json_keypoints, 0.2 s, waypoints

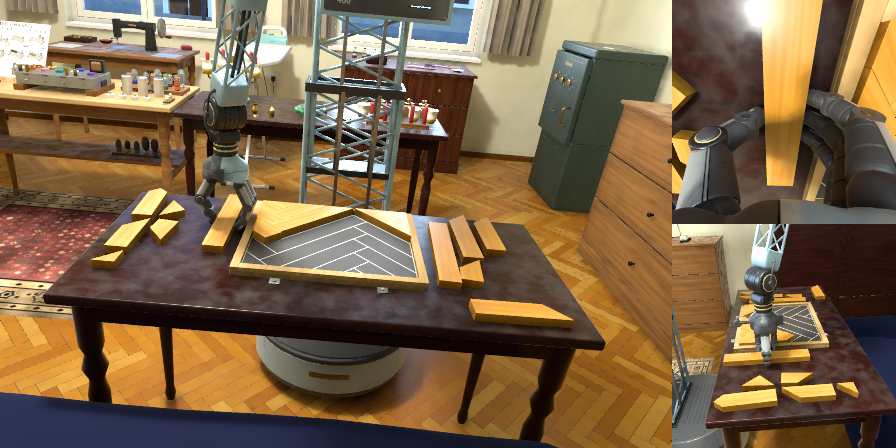R 453 -314 24, 0 0 -100, -1 100 0, 46, tips 0 -35 176, 30 34 178, 0 34 178, -30 34 178. Camera 1653 -26 612, -90 0 -43, -4 100 8
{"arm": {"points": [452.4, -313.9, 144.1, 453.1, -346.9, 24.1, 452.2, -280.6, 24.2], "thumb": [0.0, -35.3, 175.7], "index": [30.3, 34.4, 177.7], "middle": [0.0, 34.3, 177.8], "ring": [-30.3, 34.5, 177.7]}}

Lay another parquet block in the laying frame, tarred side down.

{"arm": {"points": [452.1, -313.0, 162.1, 452.6, -338.7, 42.0, 451.9, -286.9, 42.1], "thumb": [0.0, -20.8, 172.2], "index": [30.3, 26.7, 175.9], "middle": [0.0, 26.6, 176.0], "ring": [-30.3, 27.8, 176.6]}}
